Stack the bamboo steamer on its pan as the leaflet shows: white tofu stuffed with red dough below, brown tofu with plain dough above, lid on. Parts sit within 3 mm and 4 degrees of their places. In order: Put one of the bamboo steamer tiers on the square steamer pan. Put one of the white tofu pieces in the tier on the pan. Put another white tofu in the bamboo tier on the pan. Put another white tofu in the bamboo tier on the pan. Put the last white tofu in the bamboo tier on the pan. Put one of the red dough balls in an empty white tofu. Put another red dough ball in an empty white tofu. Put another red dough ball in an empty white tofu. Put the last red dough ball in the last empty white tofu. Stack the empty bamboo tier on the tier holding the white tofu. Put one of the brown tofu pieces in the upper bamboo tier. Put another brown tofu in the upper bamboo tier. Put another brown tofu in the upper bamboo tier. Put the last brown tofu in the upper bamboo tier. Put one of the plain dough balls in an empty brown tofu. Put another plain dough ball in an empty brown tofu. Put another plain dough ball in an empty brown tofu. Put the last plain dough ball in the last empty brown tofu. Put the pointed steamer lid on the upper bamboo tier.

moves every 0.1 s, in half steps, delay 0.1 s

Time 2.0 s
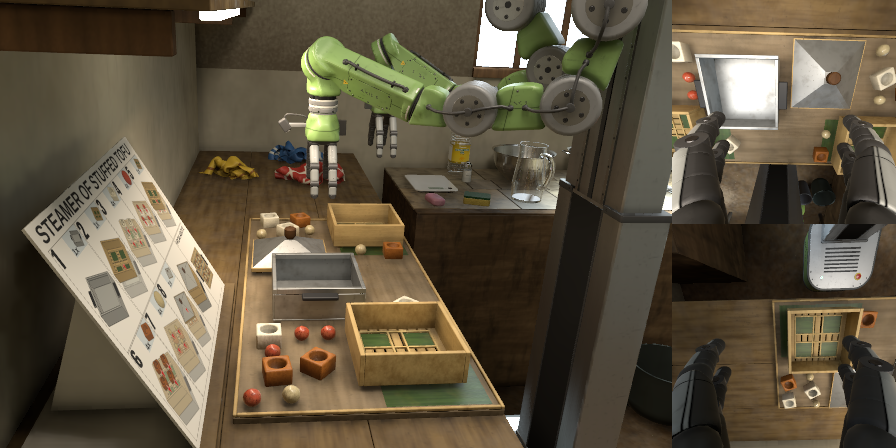C520 R536586655500600500510500401126t518426647i518574647m482574647r482426647e596551616 L496586559500600500490500599126t518574647i518426647m482426647r482574647e566540532

R480500511 L510522475499500511500
R475500517e477492514 L516540457498500517500t500495500i500505500m500505500r500495500
R475500515500498500500t500502501i500496501m500496501r500504501e481486513 L526552442498500523500t500498501i500504501m500504501r500496501
R482500503501492502500t500514503i500479504m500479504r500521504e486490508 L532558432499500527500t500486503i500521504m500521504r500479504e548542477
R489504490501484502500t500502500i500499500m500499500r500501500e494496500 L531556430497500528500t500499500i500501500m500501500r500499500
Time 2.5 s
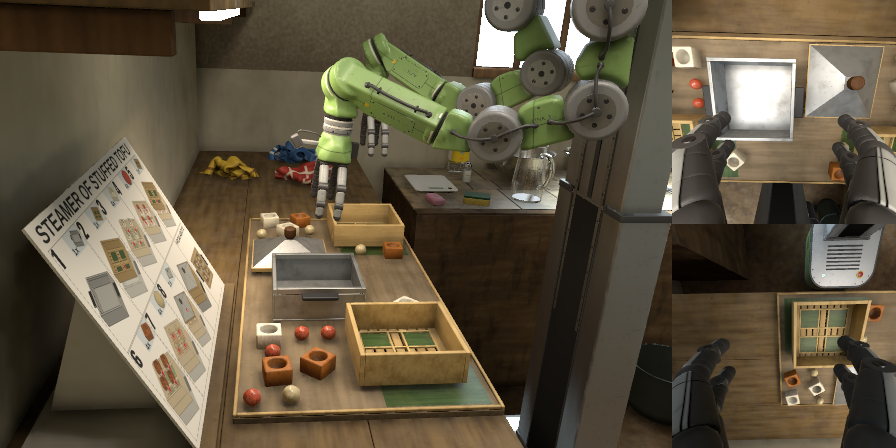C520 R529587658500600499515499401105t518438649i518559649m482559649r482441649e591549619 L500599545481598498490500599105t518562649i518441649m482441649r482559649e582552524

R485508483502474501500t500509501i500485502m500485502r500515502e495496497 L527546443498500525500t500492501i500514502m500514502r500486502
R480514478502466501500t500494498i500510497m500510497r500490497 L521534461498498517500t500506498i500490497m500490497r500510497
R476516477500464500500 L508516481
R476518479500464500500
R478516481501464502500
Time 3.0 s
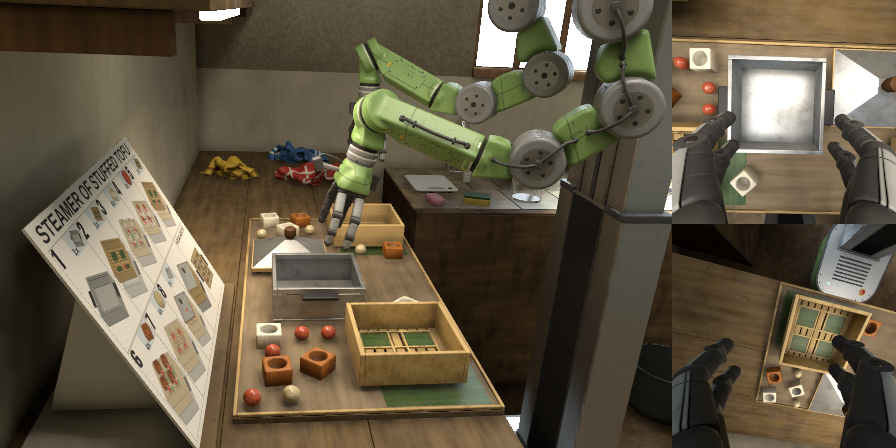C520 R523592652501600500545500411117t518434647i518566647m482566647r482434647e589549619 L503605538471596497489500599117t518566647i518434647m482434647r482566647e595560519

R478514479501466502500
R479514476500466500500
R481514476500464500500
R480514478501464502500
R478516479499466502500
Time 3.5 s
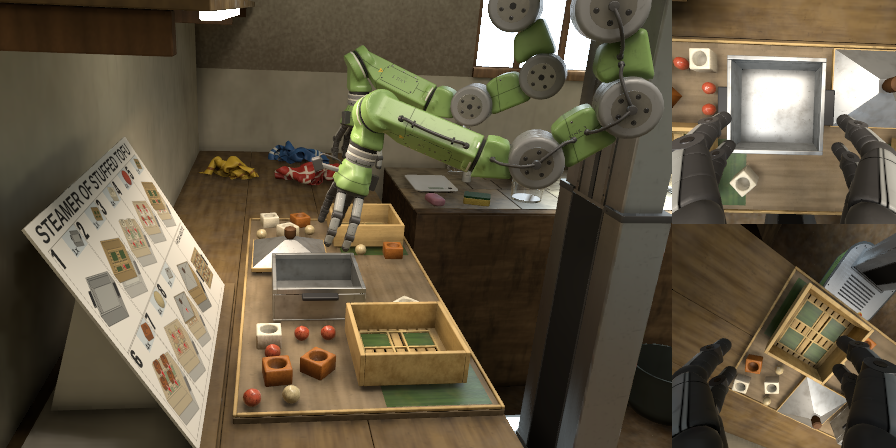C520 R517596647501600500570500429118t518433647i518567647m482567647r482433647e586550619 L503605538471596497489500599118t518567647i518433647m482433647r482567647e595560519

R481512482501470502500
R486508485501476502500
R494504491500488500500
R501500496
hold
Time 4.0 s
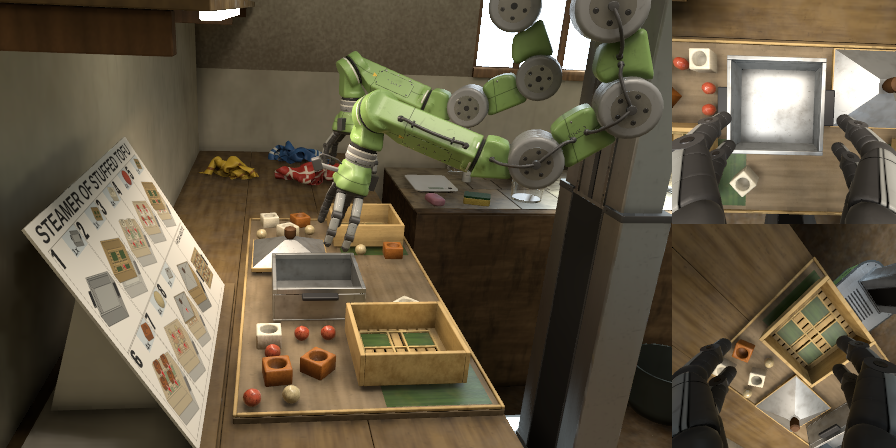C520 R513598644501600500581500442118t518433647i518567647m482567647r482433647e584551619 L503605538471596497489500599118t518567647i518433647m482433647r482567647e595560519

hold
hold
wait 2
R502496499
hold
hold
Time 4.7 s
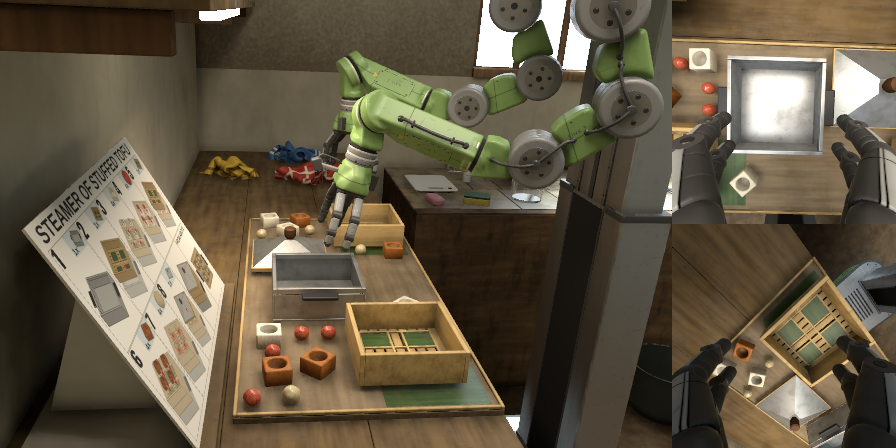C520 R513598644500600500581500442118t518433647i518567647m482567647r482433647e584551619 L503605538471596497489500599118t518567647i518433647m482433647r482567647e595560519

hold
R502500499500480500500 L509502487501492502500
R502500499500462500500 L514506476501482502500
R503498497500458500500 L520508464501474502500
R503498497500456500500 L526508456499466502500
R502498499501456502500 L527508454499464502500
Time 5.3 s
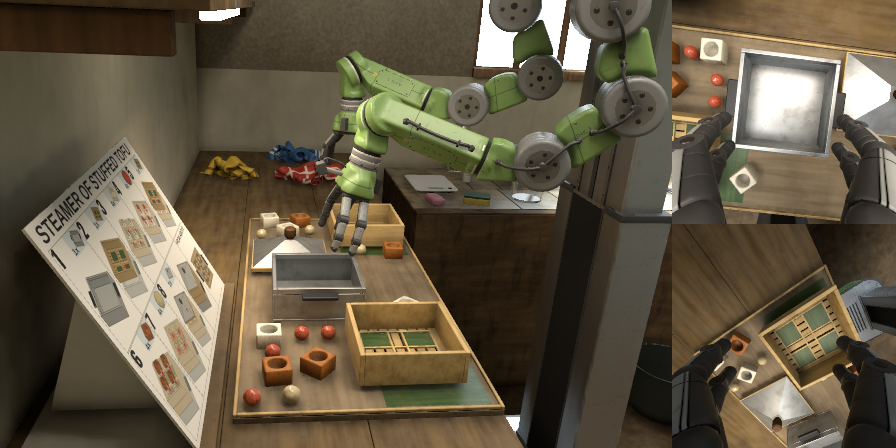C520 R513598644501600500594500465118t518433647i518567647m482567647r482433647e585549618 L506607532471595493474499597118t518567647i518433647m482433647r482567647e599561517

R502498499501458502500 L528510456499464502500
R502498499500458500500 L528512456499464502500
R502498499500456500500 L525510454499464502500
R502498499500456500500 L525510454498464501500
R502498499500458500500 L525510454498464501500
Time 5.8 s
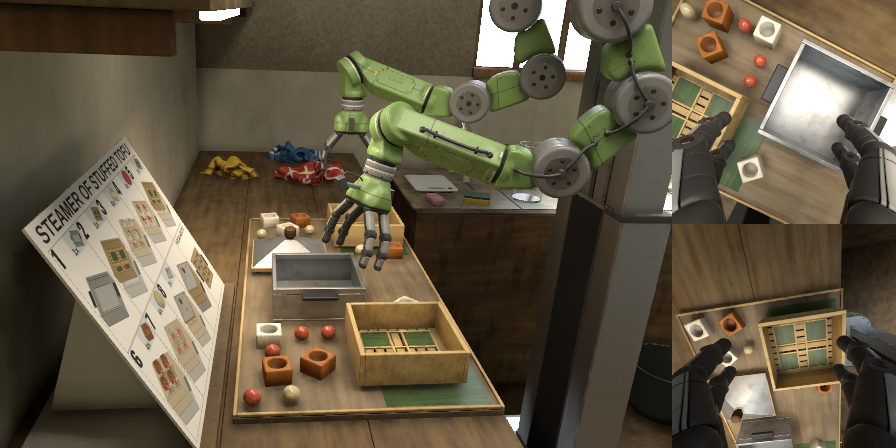C520 R513598644500600500600500507118t518433647i518567647m482567647r482433647e585548618 L513610519473595482442499582118t518567647i518433647m482433647r482567647e606563515

R503500497500458500500 L527512454498462501500
R502500499500458500500 L525510454496464501500
R502498499500458500500 L525510454496464501500
R502498499500458500500 L526510456498464501500
R502498499500456500500 L526510456498464501500
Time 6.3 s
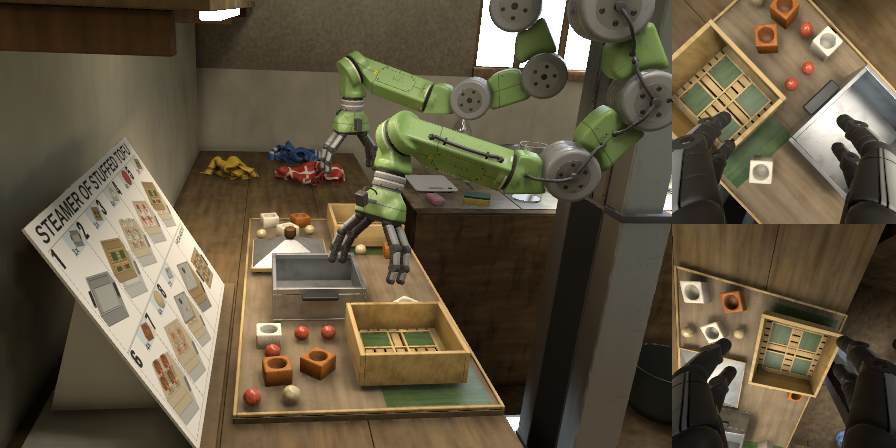C520 R513598644500600500587500549118t518433647i518567647m482567647r482433647e585546618 L521613505481594471416499554118t518567647i518433647m482433647r482567647e609564514

R502498499500456500500 L525510454496464501500
R502498499500458500500e500506500 L525510454496464501500e502500499
R502500499500458500500 L525510454496464501500
R502500499500458500500 L525510454498464501500
R502498499500458500500 L525510454498464501500
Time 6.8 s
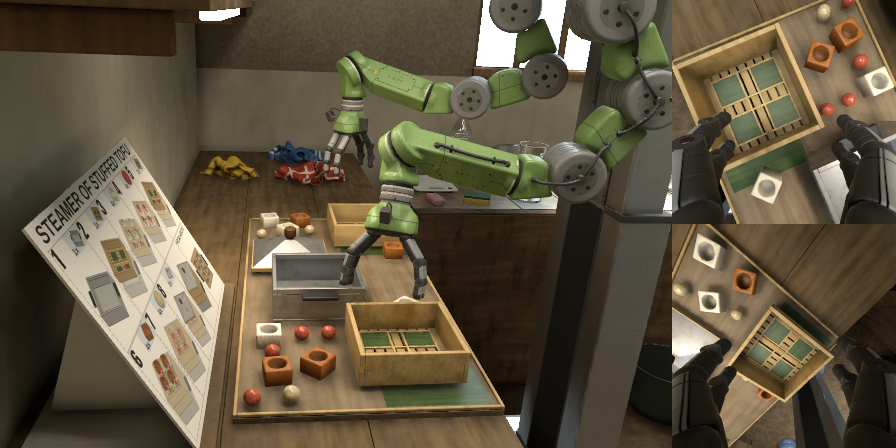C520 R513598644500600500560500580118t518433647i518567647m482567647r482433647e585545618 L528616492491593465403500522118t518567647i518433647m482433647r482567647e610564514

R502498499500456500500 L525510454496464499500
R502498499500456500500 L526510456496464499500
R502498499500458500500 L521508461498468501500
R502498499501460502500 L519508468498476501500
R502500499501476502500 L512504482498488499500
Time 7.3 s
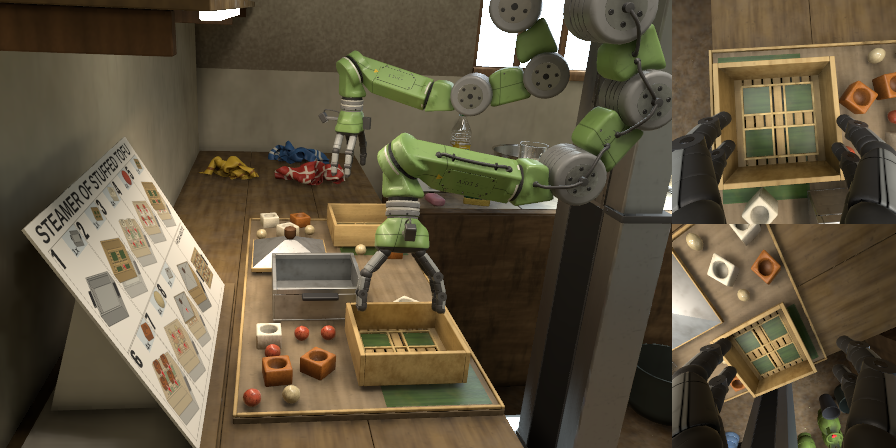C520 R513598644500600500522500597118t518433647i518567647m482567647r482433647e586543618 L534619481503592462400500492118t518567647i518433647m482433647r482567647e609565513

R504498499500492500500
L500498500500500500500
hold
R502500499 L502502499
L502516499
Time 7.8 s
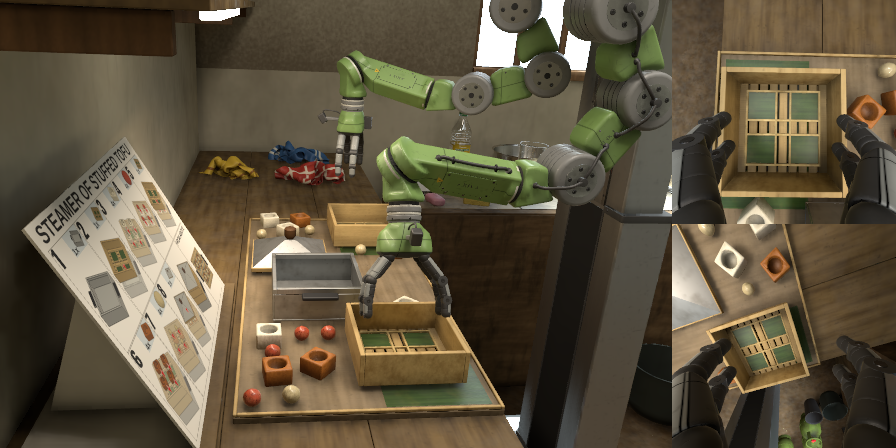C520 R513598644500600500519500598118t518433647i518567647m482567647r482433647e586543618 L534619480504592462400500490118t518567647i518433647m482433647r482567647e608565513

L501532498500498500500
L501544498
L501546498
L502536499
L502524499
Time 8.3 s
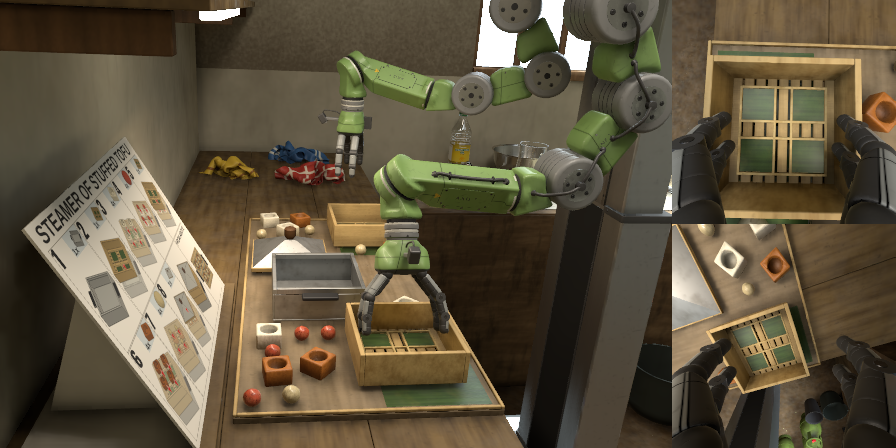C520 R513598644500600500519500598118t518433647i518567647m482567647r482433647e586543618 L534630480505592462401501489118t518567647i518433647m482433647r482567647e608568513

L502512499
hold
hold
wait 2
Lt500508499i500495500m500495500r500505500
hold
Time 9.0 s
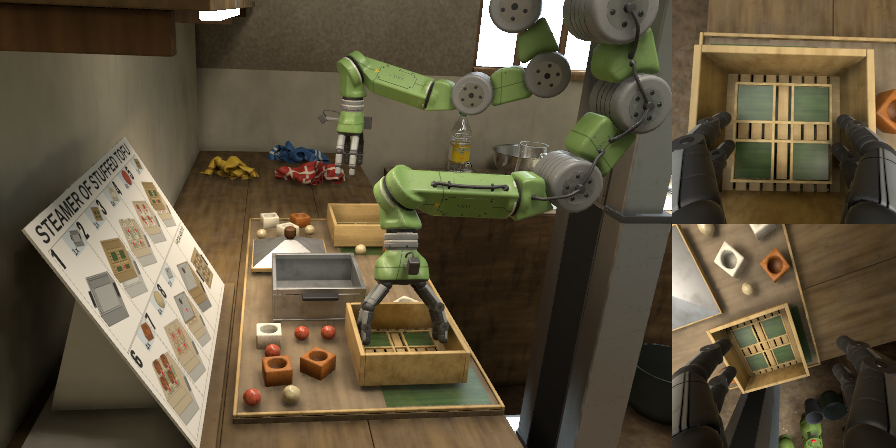C520 R513598644500600500519500598118t518433647i518567647m482567647r482433647e586543618 L534632480504592462401500489121t518569647i518432647m482432647r482568646e608568513

Lt500508499i500495500m500495500r500505500
Lt500507498i500494499m500494499r500506499
Lt500505498i500494498m500494498r500506498
Lt500506497i500494498m500494498
Li500490496m500491496r500506498
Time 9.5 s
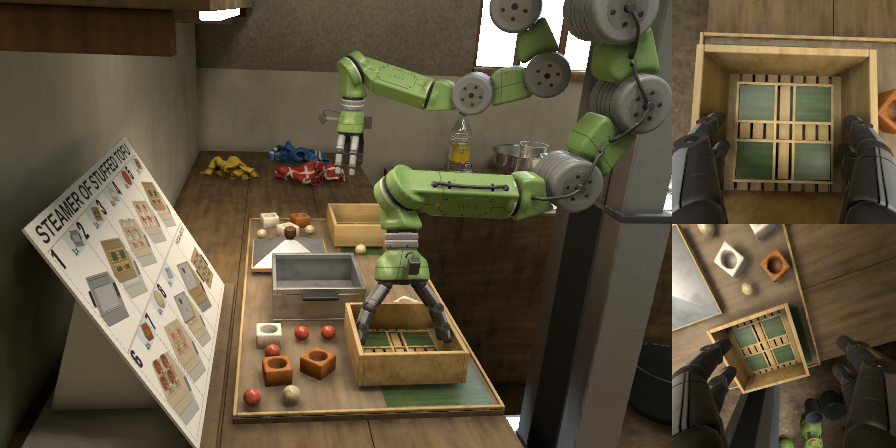C520 R513598644500600500519500598118t518433647i518567647m482567647r482433647e586543618 L534632480504592462401500489126t518575646i518426647m482426646r482574646e608568513

Li500488495m500488495r500509496
Lt500506497i500485492m500486493r500511495
Li500482490m500483491r500515492
Lt500506497i500483491m500482490r500518490
Lt500505498i500481490m500481490r500519490
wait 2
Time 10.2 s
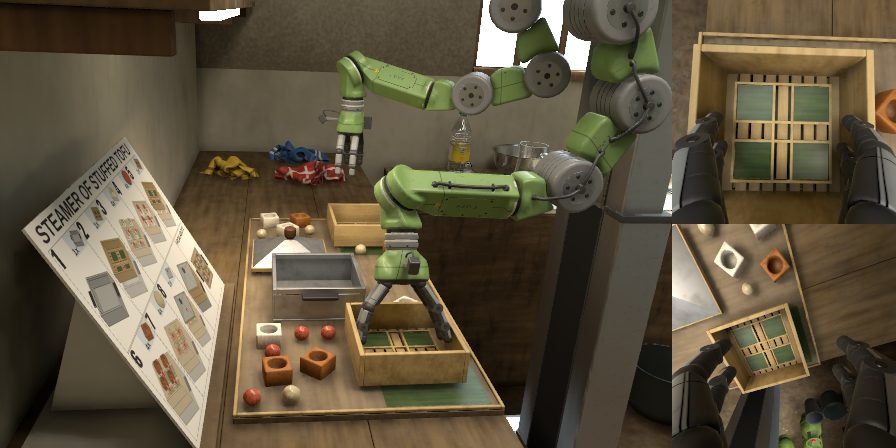C520 R513598644500600500519500598118t518433647i518567647m482567647r482433647e586543618 L534632480504592462401500489126t518572646i518423646m482423646r482572647e608568513

L504500501
hold
L504500499
hold
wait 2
L502488499
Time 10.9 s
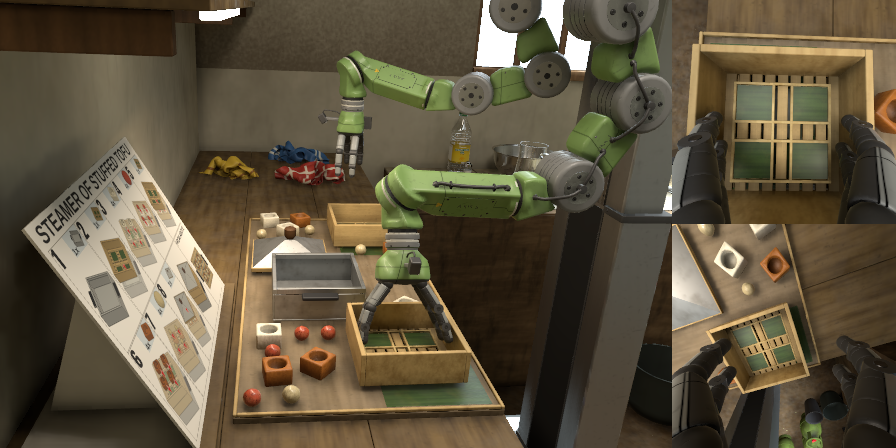C520 R513598644500600500519500598118t518433647i518567647m482567647r482433647e586543618 L534632480504592462401499489126t518572646i518423646m482423647r482572647e609568513

L500474500499500496500
L495452503
L491436513
L484424525
L475422538
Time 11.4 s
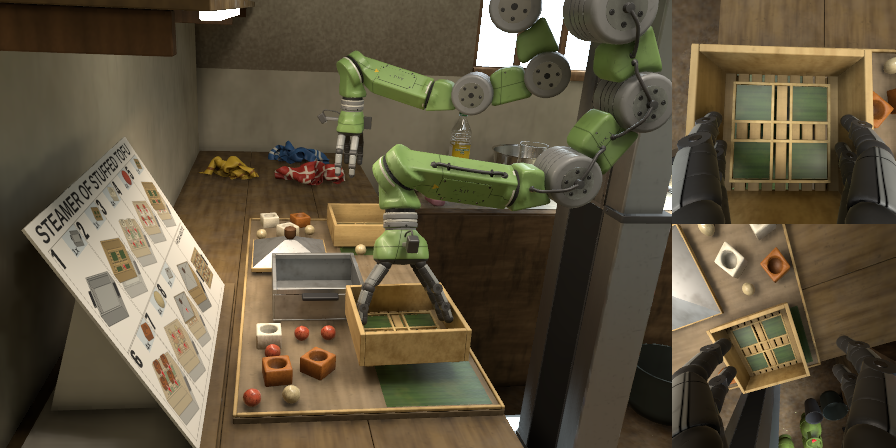C520 R513598644500600501519499598118t518433647i518567647m482567647r482433647e586543618 L532616484505592461401501489126t518571647i518423646m482423646r482571648e606565513

L460440554
L448464569
L442482579500500500500
L441492582
L441496583
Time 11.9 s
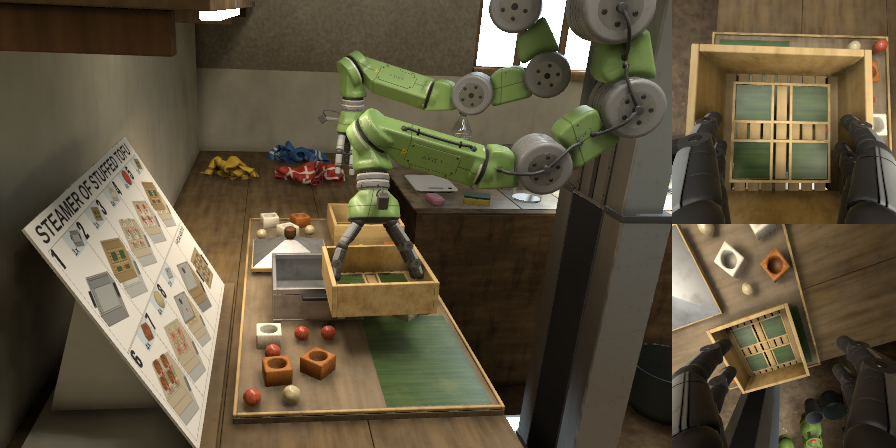C520 R513598644500600501519499598118t518433647i518567647m482567647r482433647e586543618 L517610504506592461401501489126t518571647i518423646m482423646r482571648e591560516

L441496583
L443496583
L443496583
L444498581
L445500576
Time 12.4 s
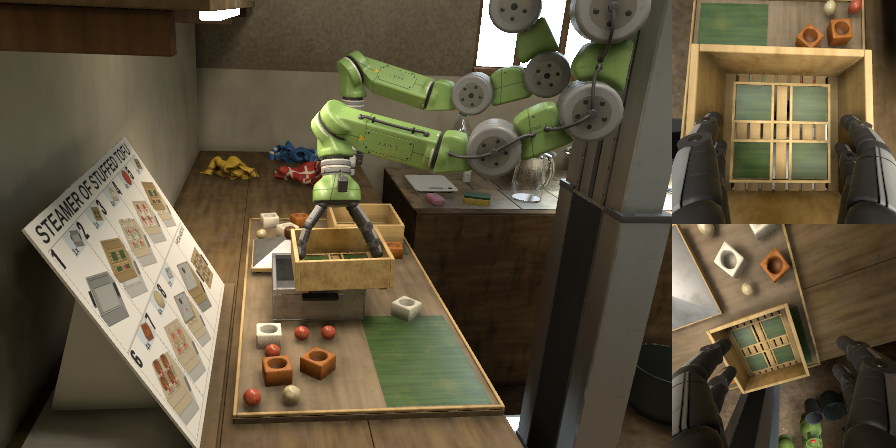C520 R513598644500600501519499598118t518433647i518567647m482567647r482433647e586543618 L502610524506592460401502489126t518571647i518423646m482423646r482571648e573555526

L457502559
L473502540
L488500518
L499498504
L501496498
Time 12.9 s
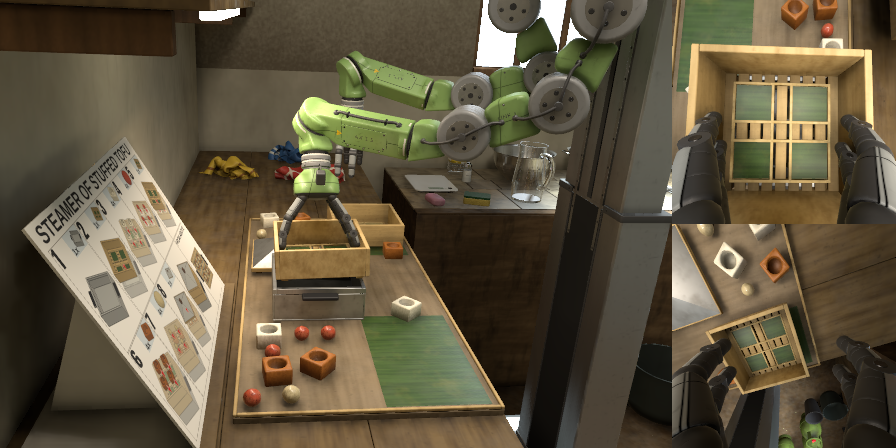C520 R513598644500600500519500598118t518433647i518567647m482567647r482433647e586543618 L495611534505592461401501489126t518571647i518423646m482423646r482571648e565551532

hold
hold
hold
hold
L501498498
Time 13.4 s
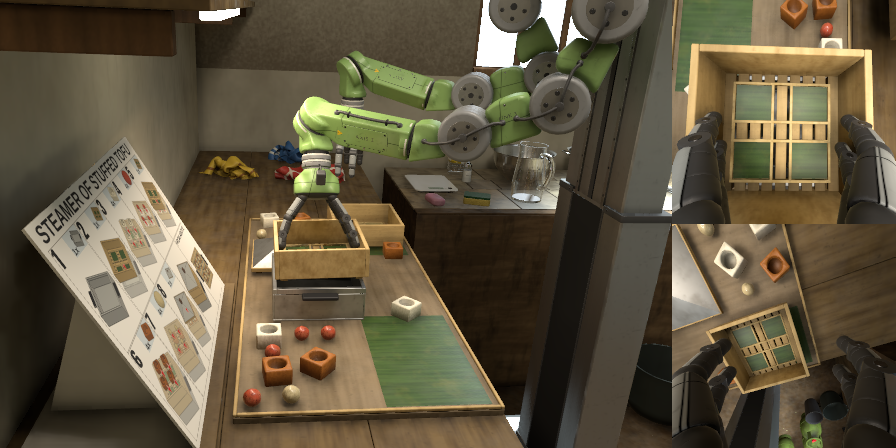C520 R513598644500600500519500598118t518433647i518567647m482567647r482433647e586543618 L495611534505592461401501489126t518571647i518423646m482423646r482571648e565551532

hold
L501496498
hold
hold
L502506499501502502500
L500516500501502504500
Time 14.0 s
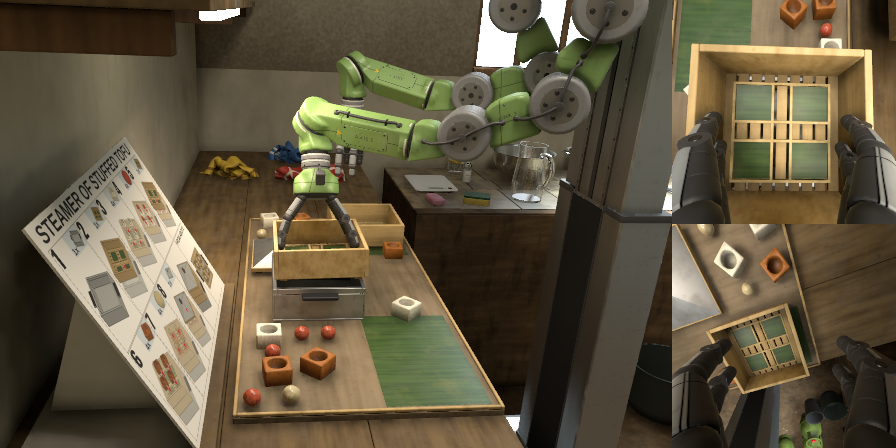C520 R513598644500600500519500598118t518433647i518567647m482567647r482433647e586543618 L495612534504592461401500490126t518571647i518423646m482423646r482571648e565552531

L502518499
L502512499501500502500
L502510499
L502508499
hold
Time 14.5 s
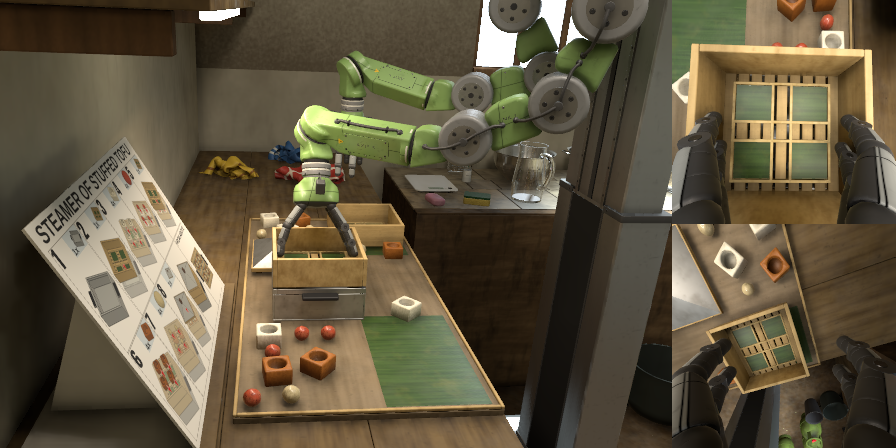C520 R513598644500600500519500598118t518433647i518567647m482567647r482433647e586543618 L494616534503592461400499490126t518571647i518423646m482423646r482571648e565553531

hold
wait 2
L504498499
L506498498
hold
hold
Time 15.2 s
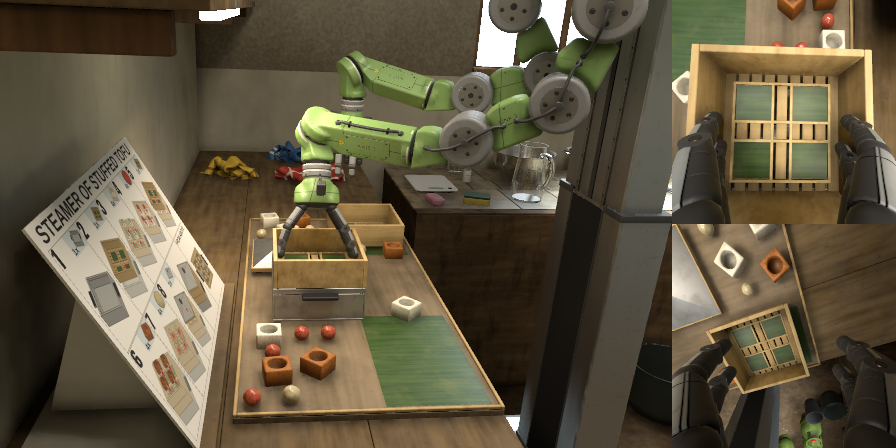C520 R513598644500600500519500598118t518433647i518567647m482567647r482433647e586543618 L495616534503592462401499490126t518571647i518423646m482423647r482572648e566554531

Lt500499500i500506501m500506500r500500499
Lt500496500i500508501m500508500r500497499
Lr500497499
L501500498t500496500i500505500m500505500r500496500
Lt500501500i500501500m500501500r500499500
Lt500487503i500522504m500522504r500478504
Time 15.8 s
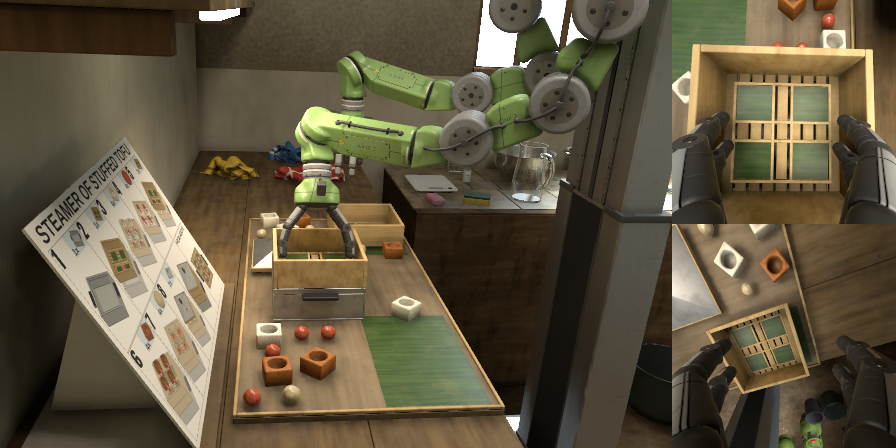C520 R513598644500600500519500598118t518433647i518567647m482567647r482433647e586543618 L495616534503592461400499490120t518567647i518431647m482432647r482568647e565554531

Lt500501500i500501500m500501500r500499500
Lt500493501i500512502m500513502r500488502
Rt500506500i500495500m500495500r500505500 L502494499t500505498i500493497m500494497r500507497
Rt500512500i500489500m500489500r500511500 L502488499t500497499i500501498m500502498r500499498
Rt500512500i500488500m500488500r500512500 L504476499t500493499i500504498m500505498r500495498
